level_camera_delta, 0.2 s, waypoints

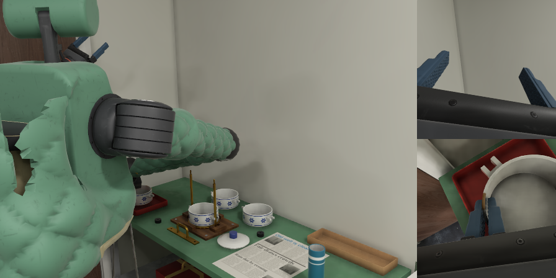R -394 767 1887, -24 80 56, 92 0 39, 7. L -443 87 1806, 65 -60 47, 73 32 -60, 110. Camera 819, -1 27 96, 100 3 0

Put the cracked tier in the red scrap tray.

R501510500500500499493 L500500500500500500500
